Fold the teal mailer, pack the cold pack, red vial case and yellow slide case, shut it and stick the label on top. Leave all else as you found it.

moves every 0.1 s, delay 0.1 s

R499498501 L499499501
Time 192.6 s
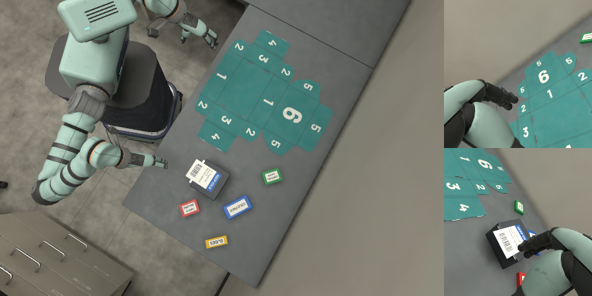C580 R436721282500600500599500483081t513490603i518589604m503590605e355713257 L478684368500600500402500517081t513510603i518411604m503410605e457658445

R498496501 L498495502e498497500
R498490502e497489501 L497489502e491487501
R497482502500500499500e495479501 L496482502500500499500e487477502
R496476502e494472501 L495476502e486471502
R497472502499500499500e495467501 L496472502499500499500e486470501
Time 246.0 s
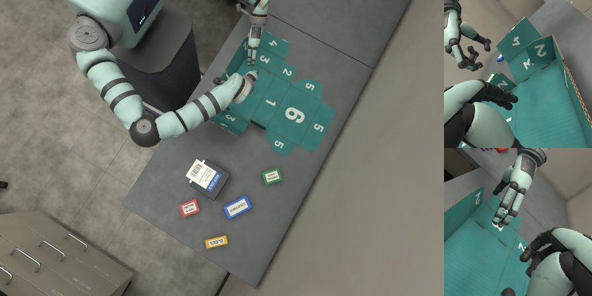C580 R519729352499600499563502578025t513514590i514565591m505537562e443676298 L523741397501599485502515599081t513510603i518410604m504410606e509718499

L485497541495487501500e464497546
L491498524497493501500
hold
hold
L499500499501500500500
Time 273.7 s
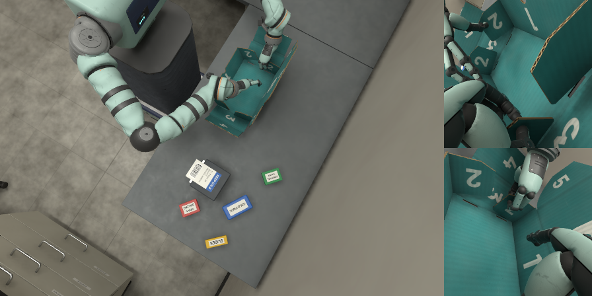C580 R514749355508600500592492538081t513469589i517609593m504610591e436691296 L542756386527596494549492587000t515470590i516458591m505462553e520715476

R486495496500518497500e490510497
R486494497500518497500i501501499e491512498
R486495497501518497500e492512500
R487495497501518497500
R487495497500518497500i500499500
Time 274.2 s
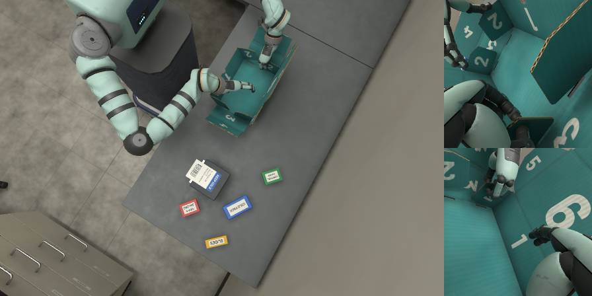C580 R507747352514599497599486505081t513469589i518611590m504610591e431697295 L542756386527596494549491587000t515470590i516458591m505462553e520715476

R486495497500517497500
R487494497500517497500
R487494497500518497500
R486495496500518497500
R486495496500518497500
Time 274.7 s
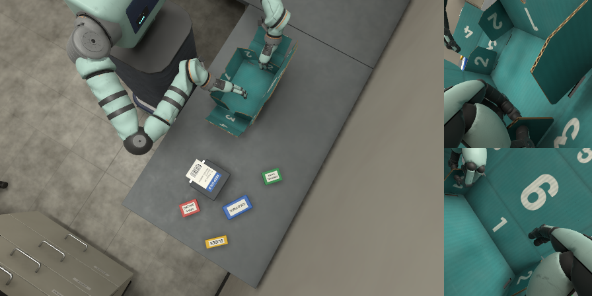C580 R500744350518598492594481472081t513469589i518610590m504610591e429705297 L542756386527596494549491587000t515470590i516458591m505462553e520715476

R487499497500517497500e501517509
R489506497499516497500e500520510
R496511495499512498500e499516508
R507513493e501504503
R513511492e503496499
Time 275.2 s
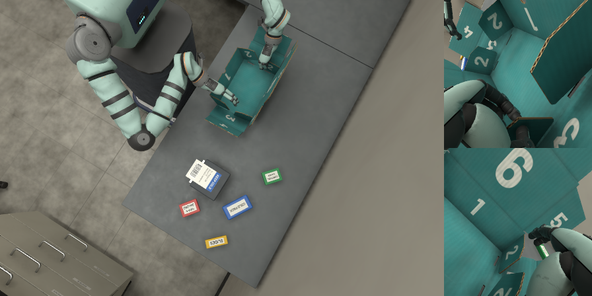C580 R496747347520597487582476448081t513469589i518610590m504610591e429712301 L542756386527596494549491587000t515470590i516458591m505462553e520715476

R512506493500500500500e504495499
R512502493501500501500e505493498
R515502492503500504500e507490498
R515506492505500508500t501500501e508489498
R509510494508500512500
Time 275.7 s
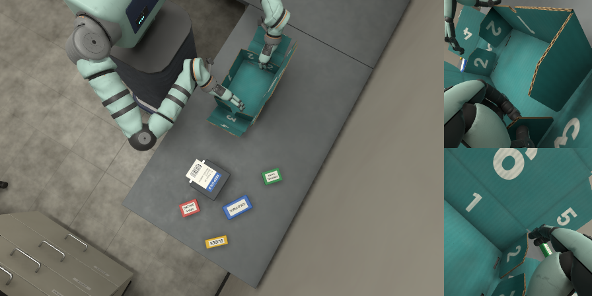C580 R503749343515598491583483447081t512469588i518610590m504610591e432707300 L542756386527596494549491587000t515470590i516458591m505462553e520716476

R503510497507500511500
R500506499503500505500
hold
hold
R500505500t501501501m500496504 Lt501491495i501508495
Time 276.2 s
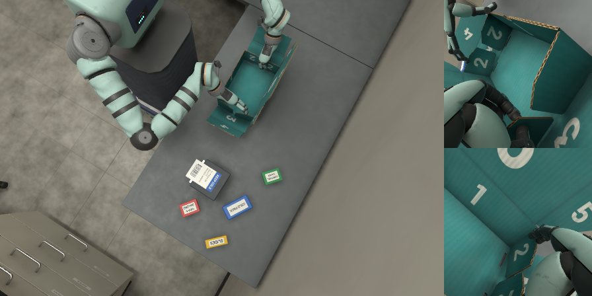C580 R504751343504600498584496446081t512468589i518610590m503614588e433706300 L542756386527596494549491587000t515470590i516458591m505462553e520716476

Rm500495505 L500500500t500497498i500503498
Rm500494505 L500499500t500501500i500499500
Rm501494505 L500497500t500502500
Rm501493505 L500485500t500502500i500498500
Rm501492506 L500472500t500502500i500498500
Rt502500500m501490507 L500466501t500505500i499493500m500500501
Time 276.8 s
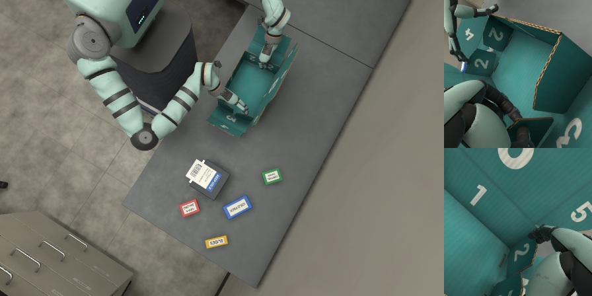C580 R505751343504600497584495446081t513469589i518610590m503615588e434706300 L542751386527596495549491587000t515472591i516457591m505462553e522712476

Rm501489507 L501465505500499502500t499510500i498486500m500501504
Rm501488507 L503466517498499505500t499514501i498482500m500502506
Rt501500500m501487507 L506467529496498509500t497513500i498484500m500501506
L508470539496498512500t499507500m500500505
Rm500487508 L509471544496498513500t500501499m500500504
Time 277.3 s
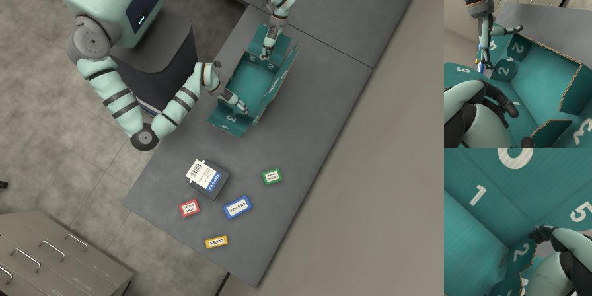C580 R505751342504600497584495446081t513469589i518610590m504613589e433706300 L543733395518598492547499588024t513487591i514437591m505464559e524702487

Rm500487507 L510473546495498514500
Rm500487507 L509475542495498513500t500499500e490487529
L505484525498498508500e494493516
Rm501489507 L502494509500499503500
hold
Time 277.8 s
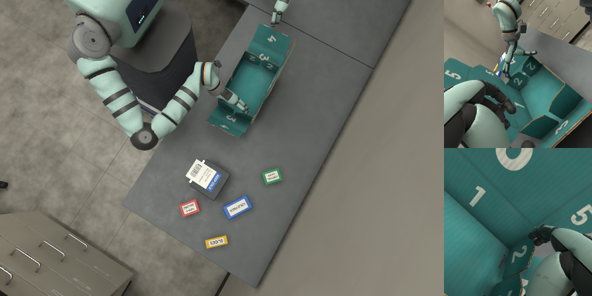C580 R505751343505600497584494446081t513469589i518610590m503610591e433706300 L547722415499599485542514589025t513487591i514435591m505464562e520696499

hold
hold
Rm500491506 Lt500502503i499497505m500500504
Lt501507509i500490511m499498517
Lt501516513i502482513m498481536
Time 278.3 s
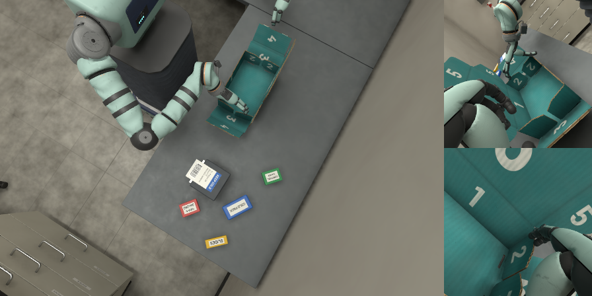C580 R505751343505600497584494446081t513469589i518610590m503610591e433706300 L547722415499599485542514589029t513489594i513431597m505464567e520696499

Lt501521510i503481508m498453538
Rm501492505 Lt500517504i505488502m499454526
Lt499509499i503495499m500463508
Lt499504499i502498500m500482500
Lm500492499
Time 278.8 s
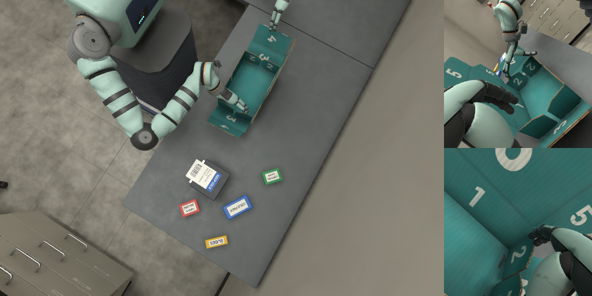C580 R505751343505600497584494446081t513469589i518610590m504610591e433706300 L547722415499599485542514589081t513510603i517411604m503413606e520696499

hold
Rm500493505
hold
Rm500493504
hold
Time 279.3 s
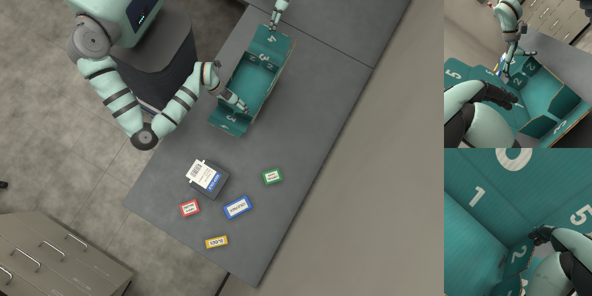C580 R505751343505600497584494446081t513469589i518610590m503611591e433706300 L547722415499599485542514589081t513511603i518411604m503410605e520696499

hold
hold
hold
hold
hold
Rm501492505
Rt501500499
hold
hold
Rt501500500
Rt502500500
hold
Rt502500501
hold
hold
Rt501500500
Rt501500500
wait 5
Rt500500501
hold
hold
hold
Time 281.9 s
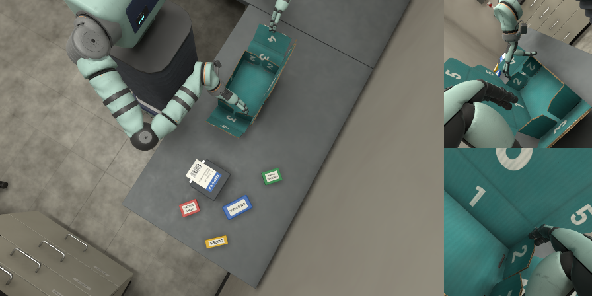C580 R505751343505600497584494446081t512469589i518610590m503611591e434706300 L547722415499599485542514589081t513511603i518411604m503410605e520696499

Rt501500500
hold
Rt501500499m501492505
hold
Rt500500499 L503504506498500501500t500491501i500507501m500505500
L509514522494500503500t500485501i500513501m500511500
L512525531491500505500t500484501i500514501m500513500
L508535523488500506500t499487500i500512500m500512500
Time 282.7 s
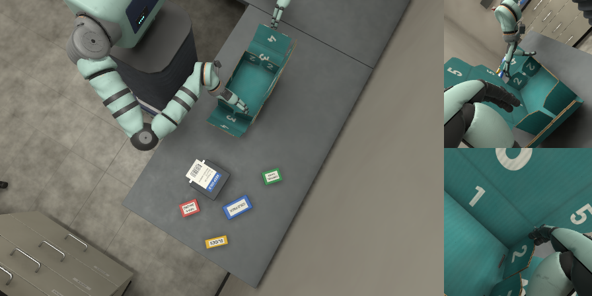C580 R505751343505600497584494446081t512469588i518610590m504611591e434706300 L550728422495597477542523588065t513498604i518423605m503420605e516700504

Rt501500501 L502542508486500507500t499494500i500505500m500512500
L496546494485500508500t500495500i500504500m500505500
L493539487487500506500t500497500i500504500m500505500
L495521491t501492500i500504500m500501500
L498506496499500500500t501482498i500511499m500504500
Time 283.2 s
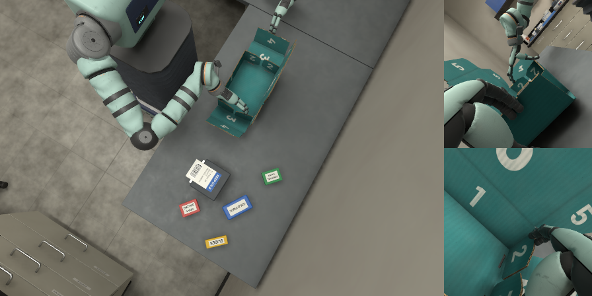C580 R505751343505600497584494446081t512469589i518610590m504611591e433706300 L549748421484588455538548579046t513489604i518431605m503431605e509717500

Rt501501500 Lt502473494i500516498m500508499
L496497493500500500500t500505500i500499500m500501500
Rt502501500 L490490480498500501500m500498501
L484483469496500502500
L482481465495500502500t499508501m501496501
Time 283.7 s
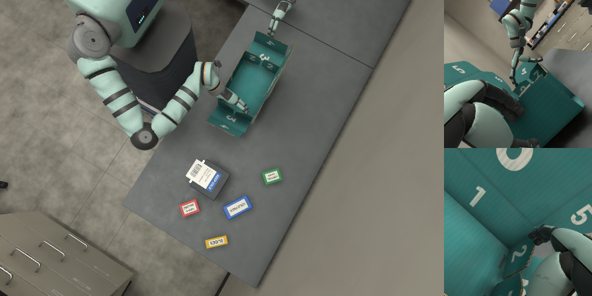C580 R505751343505600497584494446081t513469588i518610590m504611591e433706300 L545744414483585451537552577041t513487604i518433605m503432605e509719499

Rm500492506 L482484465494500502500
L481489464494500502500
L481496463494500502500m500499500
L481504464495500502500m500501500
L484511468499499500500i500499500
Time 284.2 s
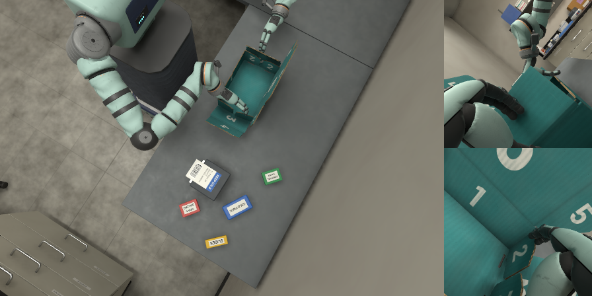C580 R505751343505600497584494446081t513469588i518610590m503612590e433706300 L535741394480579442534561571045t513489605i518432605m504431606e507726490

Rm500490506 L490517478505499496500
Rt502500501 L495520487510499494500
Rm501489506 L497520493514499493500
Rt501501501 L498516496514500493500m499500500
L499508498508500496500
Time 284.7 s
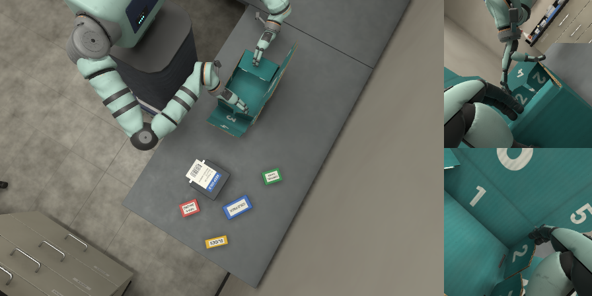C580 R505751343505600497584494446081t514469589i518610590m504612590e433706300 L532751388489590457539543581046t512490605i518431605m504431605e510725485

Rm500489506 Lm499501500
Rm500489506
Rt500501501m500489506
hold
Rm500489506
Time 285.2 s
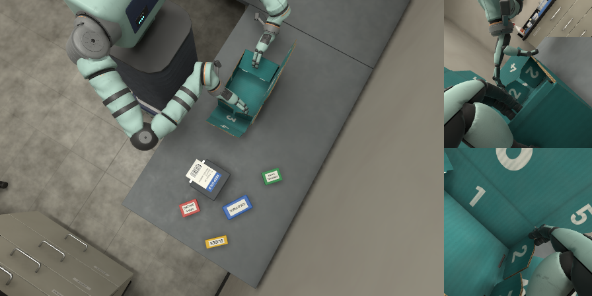C580 R505751343505600497584494446081t513469589i518610590m503611591e433706300 L532751388490591459539541582046t512490605i518431605m503432605e510725485

L500501499501500499500t501492499i500505500m500503499
L500503499503500498500
L499506499505500497500
L499509498506500496500t500494499i500504499m500503500
L499512498507499495500
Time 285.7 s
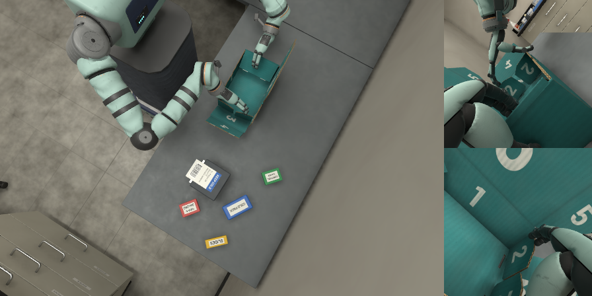C580 R505751343505600497584494446081t513469589i518610590m503610591e434706300 L532754388494593465541534585039t513486604i518435605m503434604e511724485

L499513498508499494500i500503500
Rm501490505 L499511498508499494500t501493500i500504500m500502500
L499508499507499493500t501493500i500504500m500503500
L500505500507499492500t501491500i500505500
Rt500500499m501492506 L500503501506499491500t501490499i500506500m500504500
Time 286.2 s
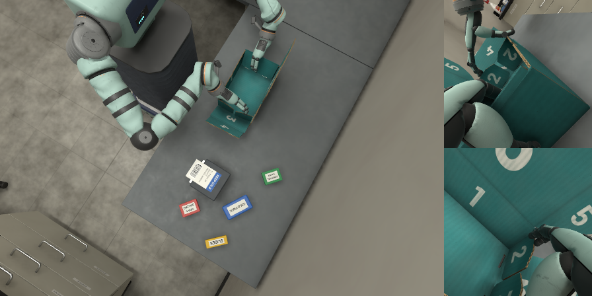C580 R505751343505600497584494446081t513469589i518610590m504609591e434706300 L532759389507597478542517589031t512482604i518439605m503438605e513722484

L500502501504499491500t501489498i500507499m500504499
L499501501503500492500t501489497i500508498m501505499
Rt501500500m500493505 L500500501502500493500t501488497i500509498m501505499
L501499501500500493500t501488497i500509498m500505499
Rt502500501 L501498502499500494500t501488497i500510498m500505499
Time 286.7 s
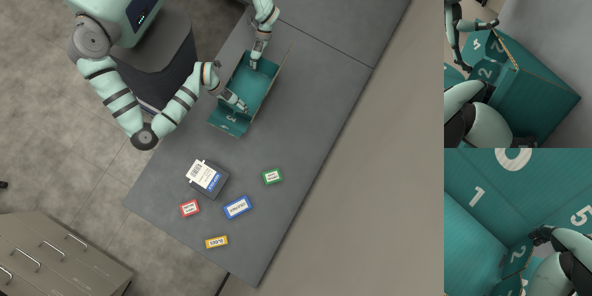C580 R505751343505600497584494446081t513469588i518610590m504609591e433706300 L533760389522596483543506590023t513477603i518442605m504441604e513722485

Rt502500501m500494505 L501497502500499494500t501487497i499511498m500505499
Rm500494504 L500497502500499495500t501487496i499512497m500506498
Rm500495504 L500498502500500497500t501486496i499513496m500507498
Lt502486496i500514496m500508498
Rt501500500 L501499501t502485495i500514496
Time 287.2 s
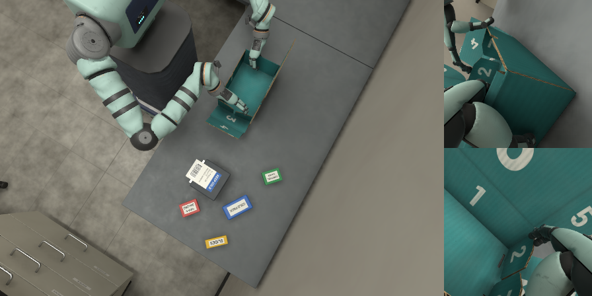C580 R505751343505600497584494446081t514469589i518610590m504609591e433706300 L533759390529594482543504590017t512473603i517444605m503443604e512722487

L501498501t502484495i500515496m500508498
Rm500496504 Lt502483494i499515495m500509497
L500497500t503483494i499516495
Rt501500500m500496503 L500497500t503481493i499517494m501510497
Rm500496503 L500497500
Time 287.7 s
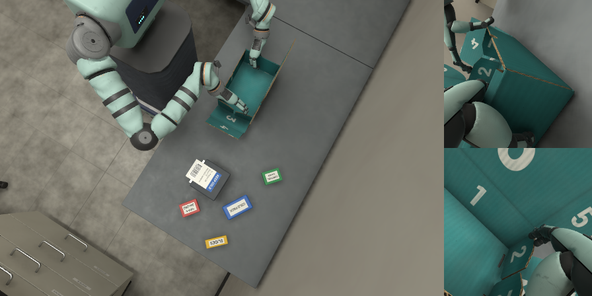C580 R505751343505600497584494446081t513469589i518610590m503610591e433706300 L533759390529594483543503590013t512471603i518446605m503446605e512722487

Rt501500500m501497503 L500497500t503479491i499518493m501510496
L500497500t504477490i499518492m500511495
L500497500
L499497500t504476489i499519492m500511495
Rm502498503
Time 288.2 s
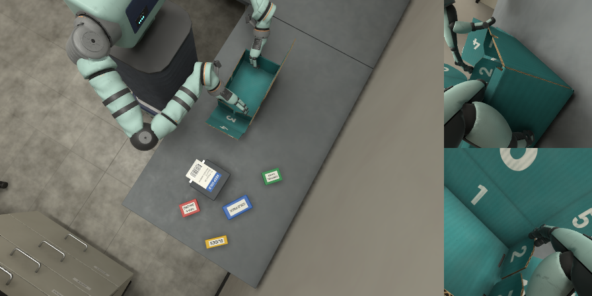C580 R505751343505600497584494446081t512469589i518610590m502610591e433706300 L533758390529594483543503590010t512470603i519448605m504447605e513721487

Lt504475488i497520491m500512494
hold
Rt503500500 Lt504473487
hold
Rm501495503 Lt505472485i494518491
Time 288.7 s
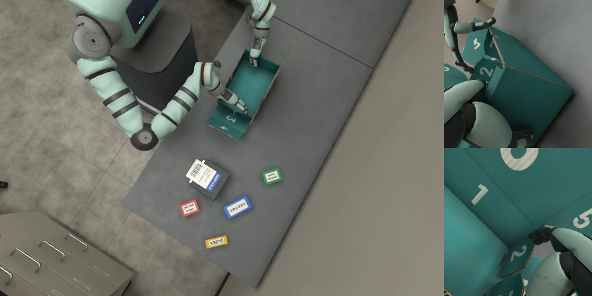C580 R505751343504600497584495446081t513469589i518610590m504612591e433706300 L534758391529594483543503590006t513469603i523452604m503450604e513721487

Rt503500500
Rt504500500 Lt505471484i495520490m501511495
Rm501494504
Lt507470483i501520489m501511494
R499500500m501493504 L499501499499500498500t506475487i500516492m501509495
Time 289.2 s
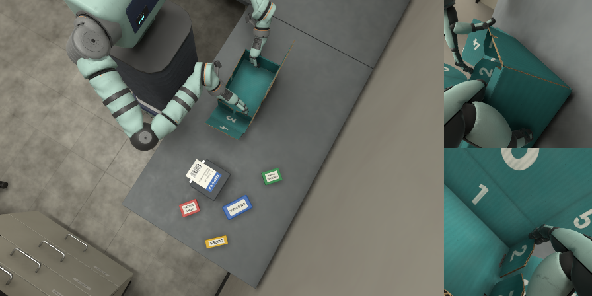C580 R505751343504600497584495446081t513469589i518610590m504612590e433706300 L534758391529594483543503590004t512468602i517453604m503451604e513721487

R499490500m500493504 L499506499498500494500t505479491i499513494m501507497
R499480501 L499509499498500491500t505483493i501510495m501506497
R498473501t498500500m499500500 L498510500498500490500t505485494i503509496m500505497
R497478501t497500500m499504498 L497509501498500493500t504486495i502508497m500504498
R498490500m499505497 L497511501t504487495i500507497
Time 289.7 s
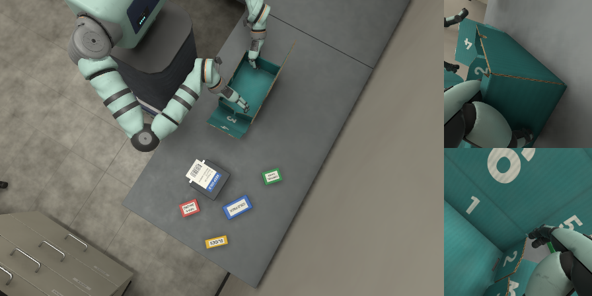C580 R504742343503600498584497446081t515469589i518610590m504607593e435701299 L534761390541589479543501590004t512469603i517452603m504451603e508725489

R500497500m500503498 L499514501500500499500t503486495i500506498m500502500
Rt499500500 L499516501t503486495
L499517502t503487495m500501500
Li500504498
hold
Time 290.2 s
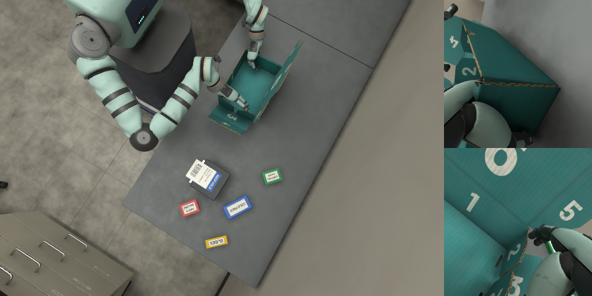C580 R504741343503600498584497446081t513469589i518610590m504610591e435701299 L534763391541589481543500590005t510470603i517453603m504452604e508726489

hold
Li500504499
hold
R502499499 Lt505487496
hold
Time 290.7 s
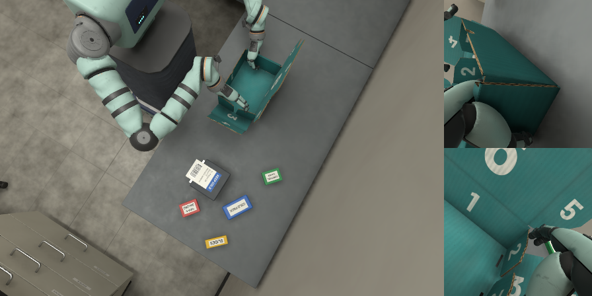C580 R504741343502600498584497446081t513469589i518610590m504610591e435701299 L533763391540589481543500590005t510470603i517453603m504452604e508726489

hold
R501499500
hold
hold
L500508500t502493498i500502499m500500499
L500504500t499500500i500501500m500501500
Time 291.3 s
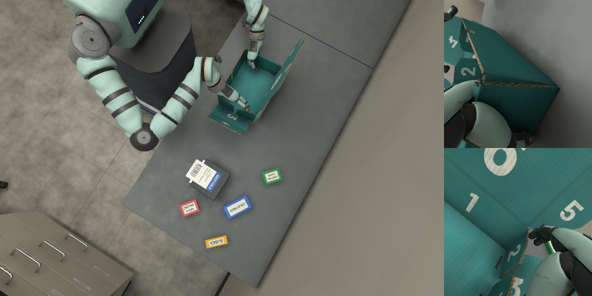C580 R505741343502600499584497446081t513469589i518610590m504610591e435701299 L533763391540590481543500590006t510470603i517453603m504452603e508726489

L501500500t500501500i500499500m500499500
L501497501t500501500i500498500m500498500
L500497501t500502500i500497500m500497500
hold
Li500499500
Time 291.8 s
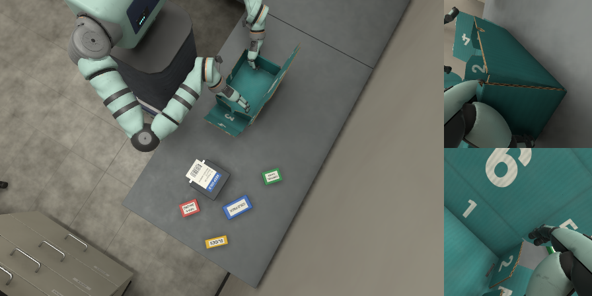C580 R505741342502600499584497446081t513469589i518610590m504610591e435701299 L534762390542589480543500590012t510474604i517450603m504449604e508725489

Li500502500
Lt500499499
Lt504494499i500499501m500499501
L499498500t505479493i500508497m500504499
Lt507467484i499517492m500509496
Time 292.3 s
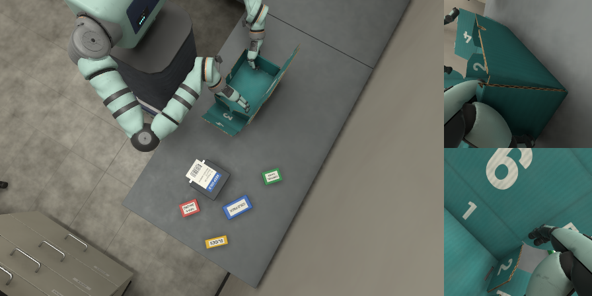C580 R505741342502600499584497446081t513469589i518610590m504610591e435701299 L534762391542589480543500590006t512469603i517452603m504449604e508725489

L499498500t506465480i499521489m500511495
Li500520489m500512494
hold
Li500520490m501512495
Lt506469481i499519490
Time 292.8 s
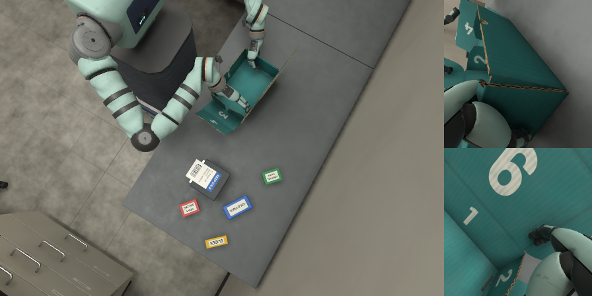C580 R505741342502600499584497446081t513469589i518610590m504610591e435701299 L534762390542589480543500590004t511467602i518453603m503450604e508725489

hold
L498498501
hold
hold
hold
L499501501t504474486i500515493m499510496
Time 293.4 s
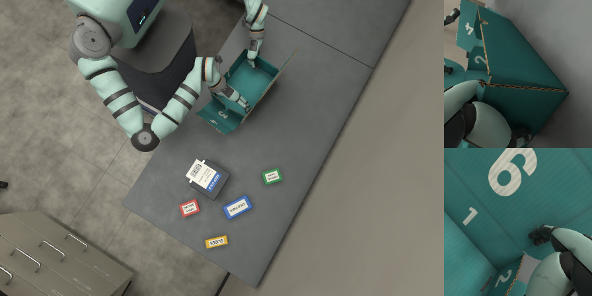C580 R505741342502600499584497446081t513469589i518610590m504610591e435701299 L534761391542589480543500590004t511468602i517453603m505450604e508725490

L499504501t503478490i500512495m499508497
L498506500500500498500t502481492i499510496m499507497
L498509501499500497500t502483493i497508496
L499512501499500497500t503484494i498507497m501505498
L499514501499500497500t505484494i499506498m501504499
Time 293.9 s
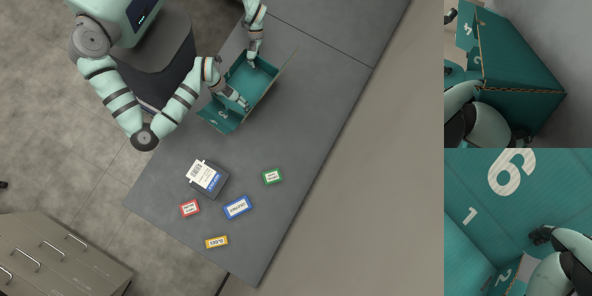C580 R505741343503600498584497446081t513469589i518610590m504610591e435701299 L533762391544587479543500590004t509469603i517453603m503450604e507726490

L500514501i500505498
L500514501t505485494m500503499
hold
Lt505486495i500504499
L500513501t504489497i500503499m500502499
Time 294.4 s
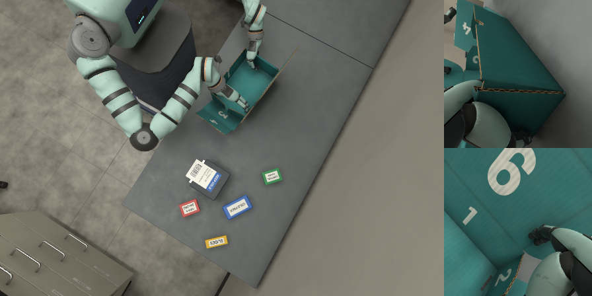C580 R505741343502600499584497446081t513469589i518610590m504610591e435701299 L533762391544588480543500590005t509469603i517453603m504450604e507726490

L500509501t501496499i500501500m500501500
L500505501499501499500t500501500i500499500m500499500
L501500501499501500500t500501500i500499500m500499500
L501496500499500500500t500502500i500498500m500498500
Li500498500m500498500
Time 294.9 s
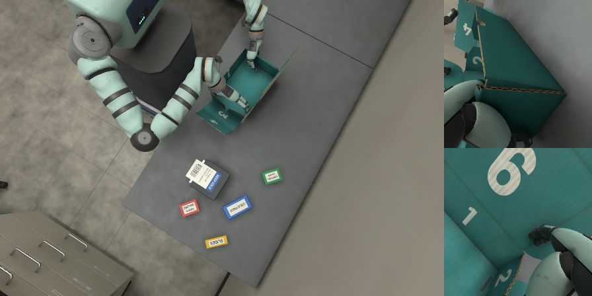C580 R505742342502600499584497446081t513469589i518610590m504610591e435701299 L533762391541589480543500590009t509471603i517451604m504448604e508725490

L499497500499500499500m500498500
Lt501501500
L499498501
Li500501499
hold
